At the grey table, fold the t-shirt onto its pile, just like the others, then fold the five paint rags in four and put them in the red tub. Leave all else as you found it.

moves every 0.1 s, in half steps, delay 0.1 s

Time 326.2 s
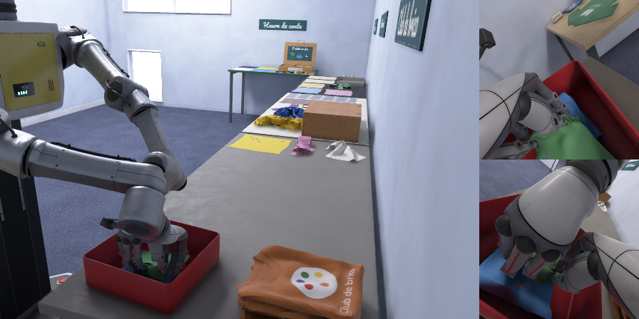C519 R459641441500600501533499594000t518546634i526558637m506548634r489551632e373559429 L438641446500600499533501594000t517457634i527445636m506444636r488449632e413558541

Rt503529485 Lt504469485
Rt503529485 Lt504469485
Rt503529485 Lt504469485
Rt503529485 Lt504469485
Rt503529485 Lt504469485
R499500504t503529485 Lt504469485
Rt503529485 Lt504469485
Rt503529485 Lt504469485
Rt503529485 Lt504469485
Rt503529485 Lt504469485
R497498503t503526487i494480491m500495496r500501500 Lt503472487i494518492m500510494r500498500
Rt501512494i497492496m500505499r500508500 Lt501486494i497506497m500501497r500492500
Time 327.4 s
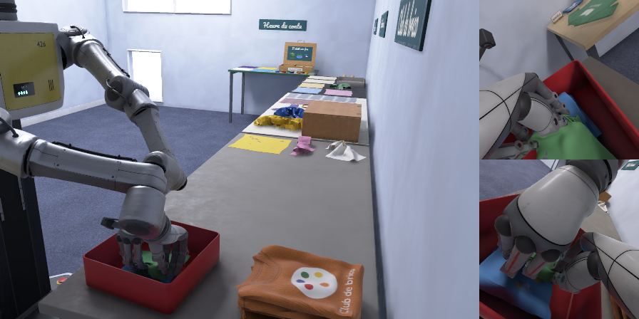C519 R459641441500600501533499594000t518546634i526558637m506548634r489551632e374559429 L438641446500600499533501594000t517457634i527445636m506444636r489449632e413558541

Rt498493499i497506498m500513501r500514501 Lt499504499i499491500m500489499r500485500
Rt497485501i495510499m500516502r500514500 L496498505t498512500i500487500m500488499r500482501
Rt497482502i498513499m500512501r500508499 Lt497515501i499483500m500487500r500489500
Rt498489501i499510500m500510500r500507499 Lt498510501i500492499m500493500r500494500
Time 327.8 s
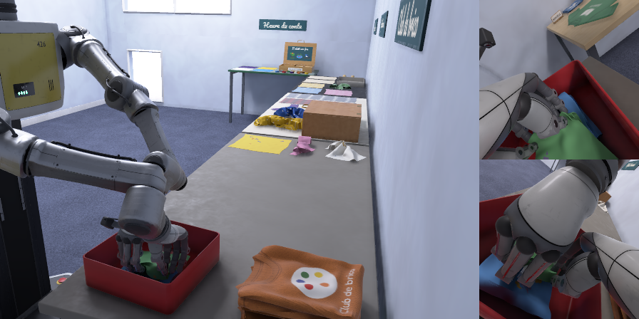C519 R459641441500600501533499594011t516536633i525565635m507563635r488566632e374559429 L438641446500600499533501594014t516464633i525434636m507433635r488432632e412559540

Rt499497500i500504500 Lt499503501m500498501
Rt500501500m500504501 Li500502499r500499500
Lt500499500i500501500
R497498503i500499500 L495496507
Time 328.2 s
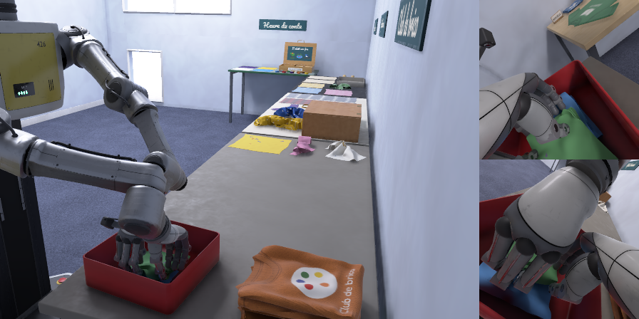C519 R459641441500600501533499594025t515530634i525571635m507571635r488571631e374559429 L438641446500600499533501594025t515470634i525429635m507429636r488429632e412559540

hold
R497498501
R499496502 L495496507
hold
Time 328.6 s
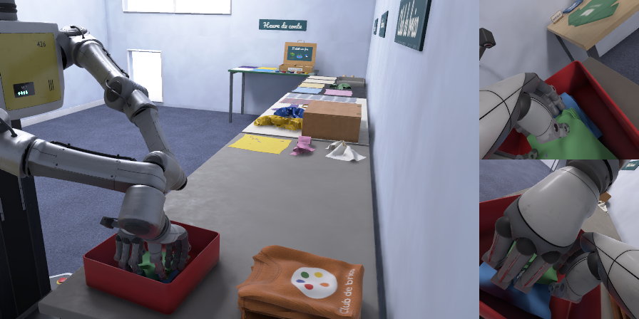C519 R459641441500600501533499594024t515530634i524571635m507571636r488571631e373559428 L438641446500600499533501594024t515470634i525429635m507429636r488429632e412558540

L497496507
R497500503
L495498507
hold
hold
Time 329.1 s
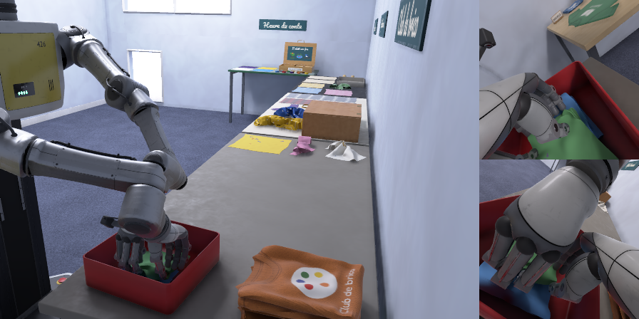C519 R459640441500600501533499594024t515530634i524571635m507571636r488571631e373559428 L438640446500600499533501594024t515470634i525429635m507429636r488429632e413557540

hold
R497486503 L497486507e507490503
R497472503 L497472507e519474507
R499466504 L497466507e522468509
R499466504 L495464509e522470509
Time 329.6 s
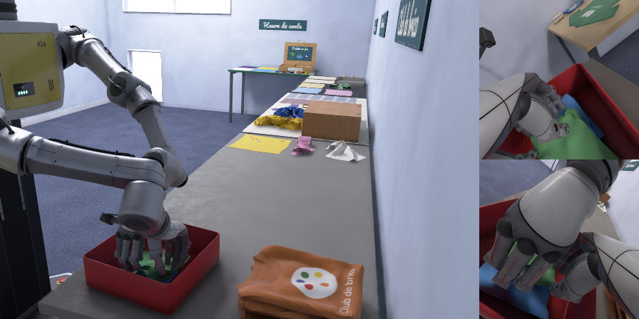C519 R459637441500600501533499594024t515531634i524571635m507571636r488571631e372557427 L438638446500600499533501594024t515470634i525429635m507429636r488429632e415554541

R500458511 L497456514e530462516
R503448516 L504446519e535454520
R504442519 L504442523e535454526
R504442523 L503442525e531452525
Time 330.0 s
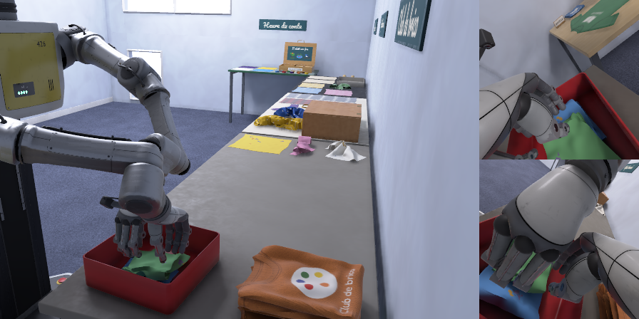C519 R459628443500600501533499594024t515531634i524570635m507571636r488571631e371553424 L439628447500600499533501594024t515470634i525429635m507429636r488429632e423544546

R507450533e511470500 L509450533e530450528
R512456541e517474506 L512456543
R513460544e520478510 L514460548
R513462544 L515464544
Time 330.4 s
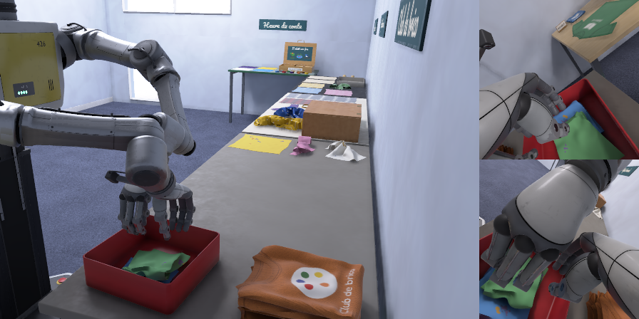C519 R461617449500600501533499594024t515531634i524570635m507571636r488571631e371546422 L440617454501600499533501594024t515470634i525429635m507429636r488429632e431531553

R506476528 L508476529
hold
R497500501
hold
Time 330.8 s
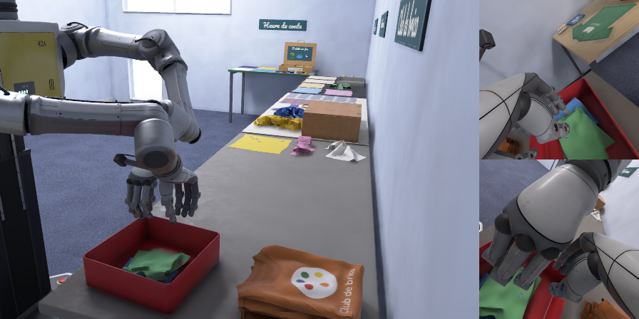C519 R463612454500600501533499594024t515531634i524570635m507571636r488571631e373543423 L443612459500600499533501594024t515470634i525429635m507429636r488429632e434525558

R498500506500502500500t500498500i500502500m500502500r500502500 L501502509500498500500t500502500i500498500m500498500r500498500
R498498516500510500500t499495500i500506500m500506500r500506500 L510498542500486500500t499505500i500495500m500494500r500495500
R499496525500520500500t499492500i500509500m500509500r500509500 L519494574500474500500t499508500i500492500m500491500r500492500
R499494532498524499500t499491500i500509500m500508500r500509500 L522492588500468500500t499509500i500491500m500491500r500491500
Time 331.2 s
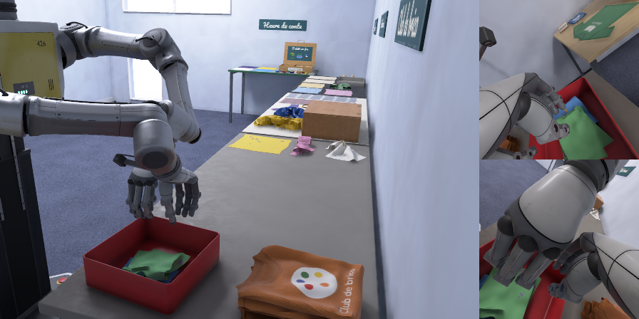C519 R463612456500600501538499593031t515527634i524575635m507575636r488575631e371543421 L444612464500600499526501597031t515473634i525426635m507425636r488425632e438520566

R498494533498526499500t499494500 L522496590502468501500t499506500i500494500
R497494531500526500500 L522496588502468501500
R498496529500526500500 L523496586502468501500
R499494530498526499500 L525494586502468501500
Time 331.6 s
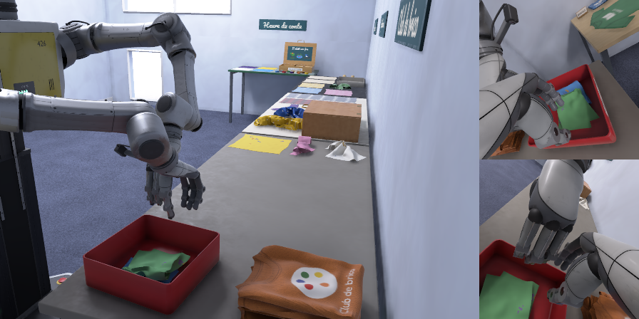C519 R463610462500600501555500584045t514520634i525582635m507581636r488582631e369540419 L449611483500600499502501600046t514480634i525418635m507418636r488417632e442509580

R499496532498526499500e501484498 L522496588502468501500
R495502536500530500500e499486497 L523504581500468500500
R489510541501534498500e499496497 L521512574500470500500
R486516544501536498500e496510499 L521516570500470500500
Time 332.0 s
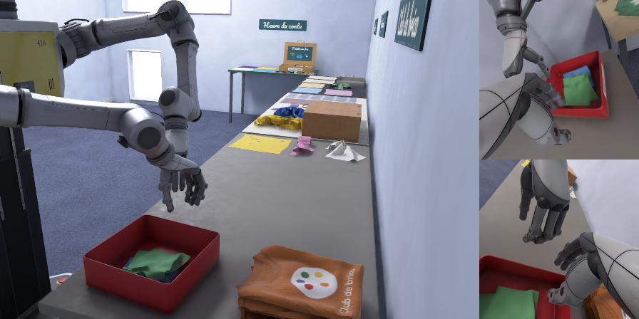C519 R463610468499600500569501572045t514520634i524582635m507581636r488583631e368538418 L454610499500600499481501598046t514480634i525418635m507418636r488417632e443503589

R486516544501536498500e496522500 L519514569503470499500
R483518545501536498500 L519516569503470499500
R485516546501536498500 L519516569500470500500
R487516544500536500500 L521516570500470500500
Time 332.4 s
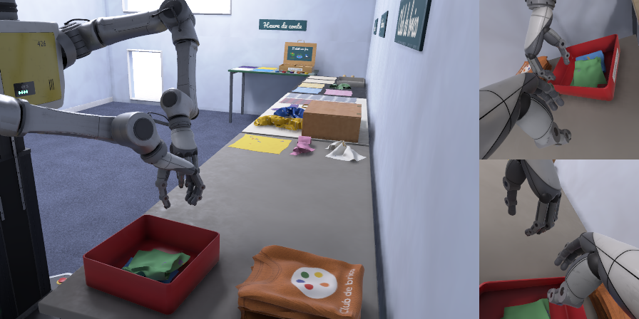C519 R460614478500600500588500548045t514520634i524582635m507581636r488583631e366545418 L459613515500600500456500590046t514480634i525418635m507418636r488417632e444499599

R487516546500536500500 L521516570500468500500
R486516544501536498500 L521516570501468498500e503508544
R486516542499536497500 L519516569501470498500e504518557
R487516544498536499500 L519516569500470500500e504524563
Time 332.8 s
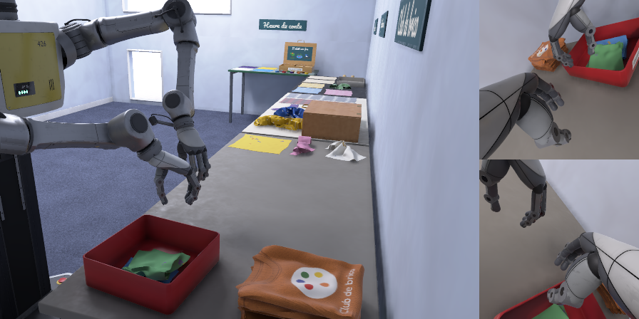C519 R457616487501600500597499523045t514520634i524582635m507581636r488583631e367557422 L463617530500600499436501577046t514480634i525418635m507418636r488417632e444501609

R487516544500536500500 L519516567500470500500e502526563
R486518544500536500500 L519516569501470498500e499532564
R486516542498536499500 L519516567501468498500e496536571
R486516542498536499500 L519516567500468500500e493540570
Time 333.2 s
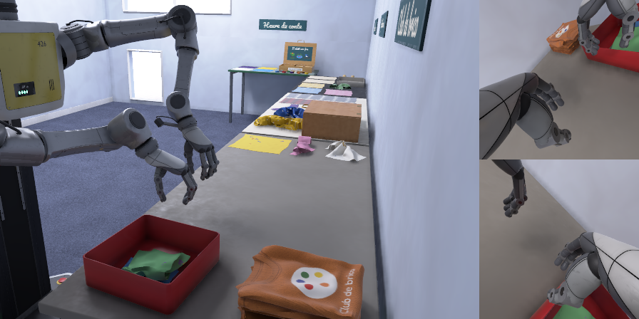C519 R455619495501600501600499499045t514520634i524582635m507581636r488583631e369564428 L467619543501600499423501563046t514480634i525418635m507418636r488417632e444506621

R486516542500536500500 L519516569500470500500e489540569
R486516544500536500500 L519514569501470498500e486542565
R487514540497532501500 L517514562501472498500e486536553
R491510524497520501500 L510510540500482500500
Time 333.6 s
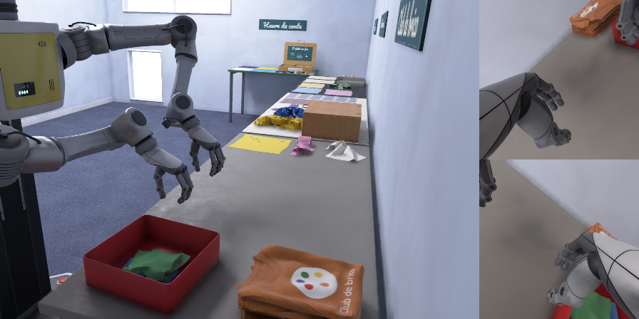C519 R453622504502600501596499472045t514520634i524582635m507581636r488583631e374573438 L472622558501600499410501543046t514480634i525418635m507418636r488417632e442515636

R495506507
R496504499
hold
hold
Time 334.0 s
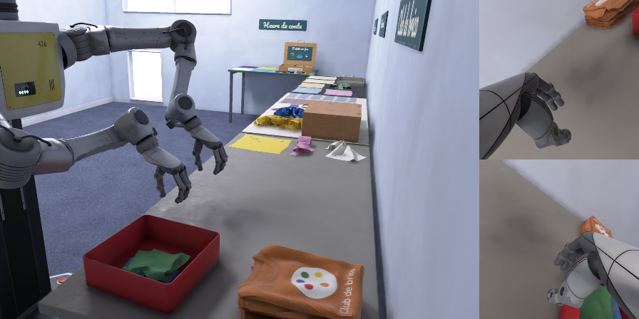C519 R452623507501600500593499464045t514520634i524582635m507581636r488583631e376576443 L473623563501600499407501536046t514480634i525418635m507418636r488417632e441517641

hold
hold
R499502497
hold
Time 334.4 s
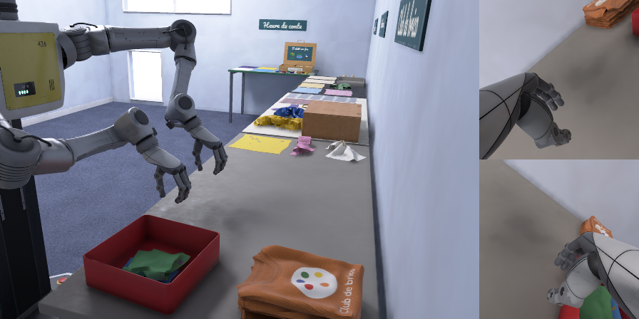C519 R452623507501600499593499464045t514520634i524582635m507581636r488583631e376576443 L473623563501600499407501536046t514480634i525418635m507418636r488417632e441517641

hold
hold
hold
B500503500
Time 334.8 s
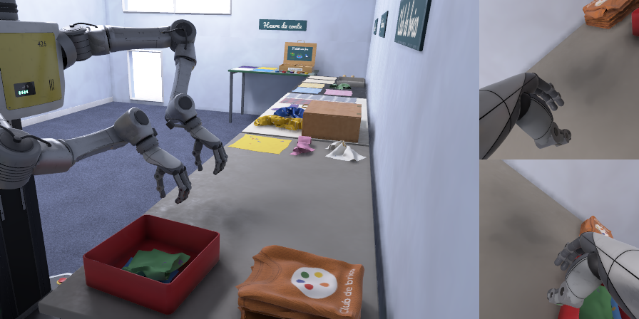C519 R452623507501600499593499464045t514520634i524582635m507581636r488583631e376576443 L473623563501600499407501536046t514480634i525418635m507418636r488417632e441517641

B500507500
L497502501 B500512500
B500518500
B500524499
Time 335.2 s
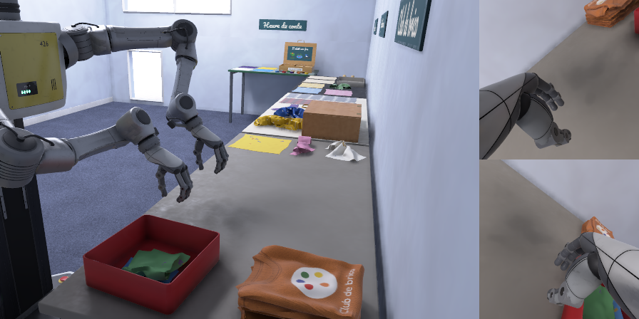C519 R453623510501600500593499464045t514520634i524582635m507581636r488583631e377576445 L474623566501600499407501536046t514480634i525418635m507418636r488417632e441517643

B500529499
B500533500
B500537500
R497500501 B501542499
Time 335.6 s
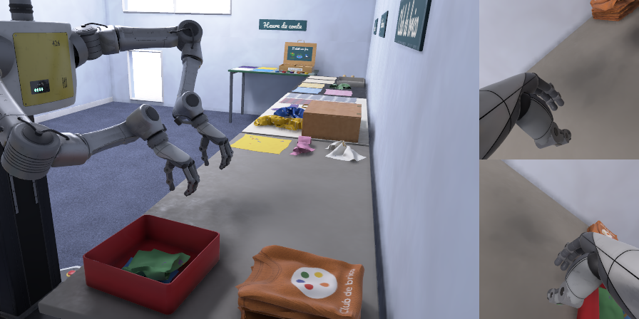C519 R458623524501600500593499464045t514520634i524582635m507581636r488583631e382576460 L479623580501600499407501536046t514480634i525418635m507418636r488417632e447517658

B501547499
B500551500
B500555500
B500558499
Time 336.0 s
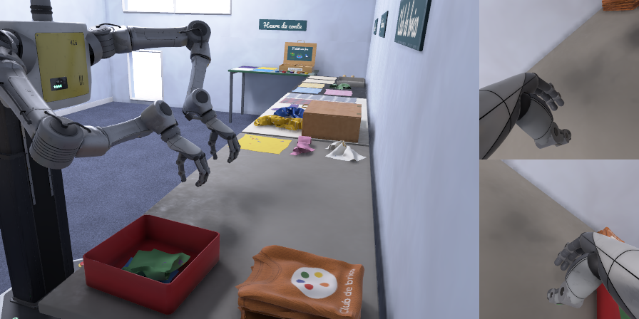C519 R464623541501600500593499464045t514520634i524582635m507581636r488583631e387576475 L486623597501600499407501536046t514480634i525418635m507418636r488417632e452517673

B500561499
B501564499
B501566499
B500568499
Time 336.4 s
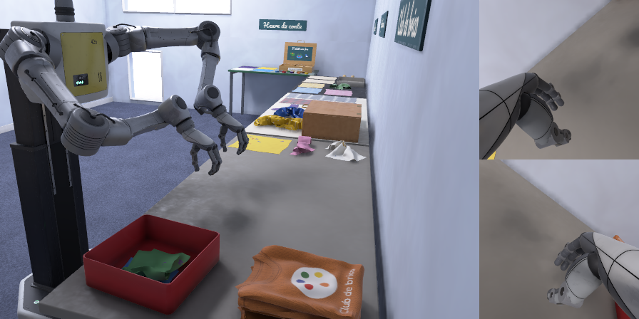C519 R474623569501600500593499463045t514520634i524582635m507581636r488583631e398576506 L496623625501600499407501537046t514480634i525418635m507418636r488417632e464517703

B500570500
B501572500
B501573499
B500573499
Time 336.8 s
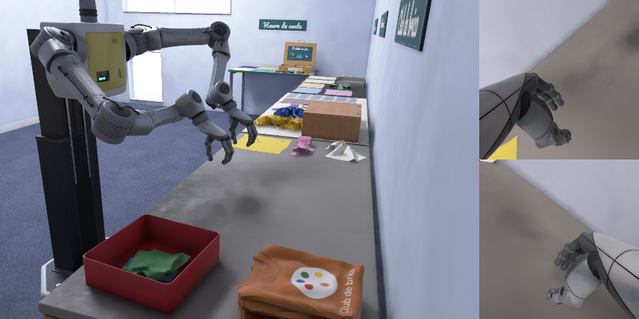C519 R483623595501600499593499463045t514520634i524582635m507581636r488583631e405576527 L504623650501600499407501537046t514480634i525418635m507418636r488417632e471517725

B500573499
B500573499
B501573499
B501571499
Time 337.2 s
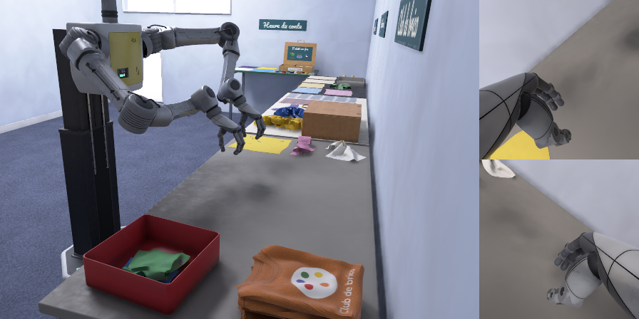C519 R493623624501600499593499463045t514520634i524582635m507581636r488583631e415576557 L515623680501600499407501537046t514480634i525418635m507418636r488417632e482517754

B500570499
B500568499
B501566499
B501564500
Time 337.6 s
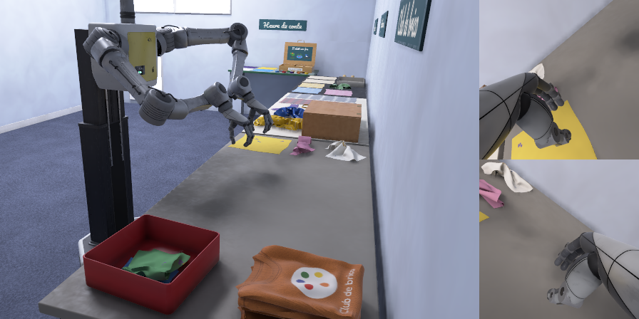C519 R503623652501600499593499463045t514520634i524582635m507581636r488583631e425576585 L525623707501600499407501538046t514480634i525418635m507418636r488417632e492517782

B500561500
B500557499
B500553499
B500550499
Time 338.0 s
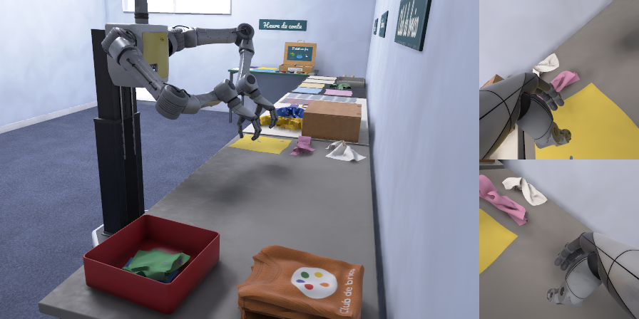C519 R513623678501600499593499463045t514520634i524582635m507581636r488583631e436576615 L535623734501600499407501538046t514480634i525418635m507418636r488417632e504517812

B500546500
B501542500
B501537500
B500533499
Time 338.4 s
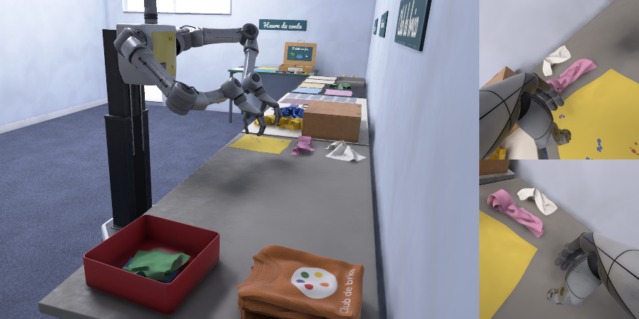C519 R519623695501600499593499462045t514520634i524582635m507581636r488583631e442576632 L542623751501600499407501538046t514480634i525418635m507418636r488417632e510517829

B500528499
B500522500
B500517500
B500512500
